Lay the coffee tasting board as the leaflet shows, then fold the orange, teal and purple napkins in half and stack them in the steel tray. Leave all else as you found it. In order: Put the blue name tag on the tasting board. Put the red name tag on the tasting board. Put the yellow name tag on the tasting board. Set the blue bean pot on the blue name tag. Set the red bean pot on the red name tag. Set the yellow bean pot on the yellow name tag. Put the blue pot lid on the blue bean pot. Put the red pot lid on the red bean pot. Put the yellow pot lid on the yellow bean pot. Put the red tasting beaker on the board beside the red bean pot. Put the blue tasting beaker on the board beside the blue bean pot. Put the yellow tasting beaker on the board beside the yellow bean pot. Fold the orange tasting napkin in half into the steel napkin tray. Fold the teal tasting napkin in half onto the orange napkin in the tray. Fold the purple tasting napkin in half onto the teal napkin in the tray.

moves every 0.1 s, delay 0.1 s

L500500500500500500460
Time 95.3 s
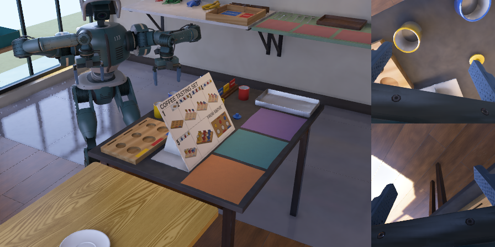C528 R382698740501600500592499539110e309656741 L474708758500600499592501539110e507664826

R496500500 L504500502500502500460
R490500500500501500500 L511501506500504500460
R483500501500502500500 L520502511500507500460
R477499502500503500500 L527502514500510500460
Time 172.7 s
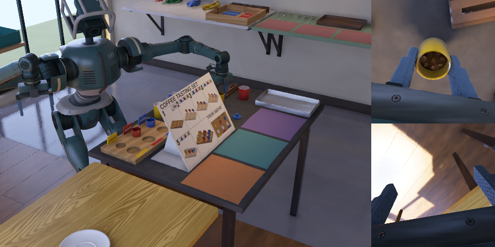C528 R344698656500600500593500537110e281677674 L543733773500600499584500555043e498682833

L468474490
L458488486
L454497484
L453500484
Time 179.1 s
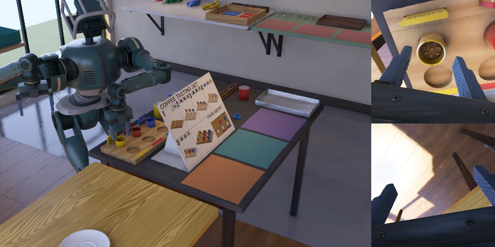C528 R344698656500600500593500537110e281677674 L427730665500600500584500555059e471681726

L531492538
L531497541
L531501541
L532501541e534501539
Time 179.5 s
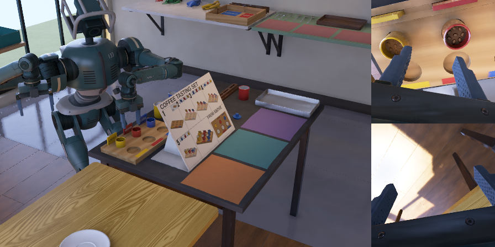C528 R344698656500600500593500537110e281677674 L438725680500600500584500555059e486680738

L533501541e531500542
L532500541
L532500541
L532500541
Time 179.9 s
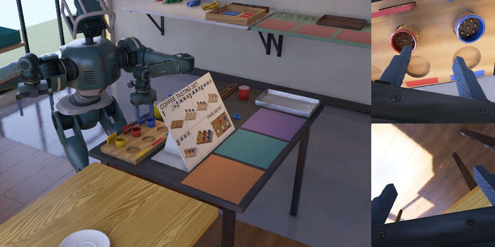C528 R344698656500600500593500537110e281677674 L452725697500600500584500555059e499681755

L532501541
L532500541
L532500541
L532500541
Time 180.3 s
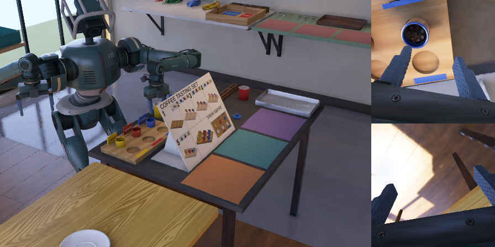C528 R344698656500600500593500537110e281677674 L464725713500600500584500555059e507682777

L532500541
L532500541e499497556
L532500540e495496556
L532499540
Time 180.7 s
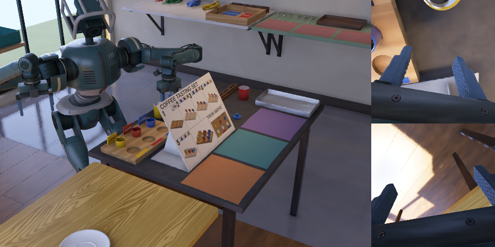C528 R344698656500600500593500537110e281677674 L478725730501600500584500555059e509682801

L532500539500500501500
L534500538
L538500534
L541501531
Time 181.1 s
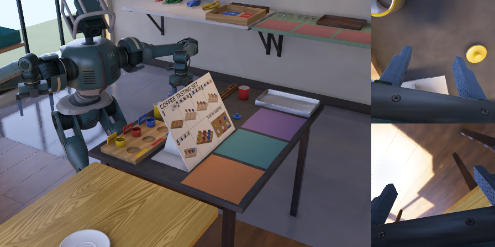C528 R344698656500600500593500537110e281677674 L494725749500600499584501555059e503682824

L543502527
L546503523
L548503518
L549503514
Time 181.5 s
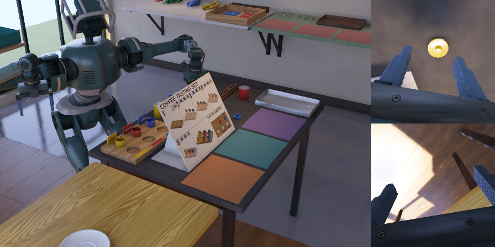C528 R344698656500600500593500537110e281677674 L512725761500600500584500555059e497681834

L550503507
L550504499
L549505488
L546505479e518502463
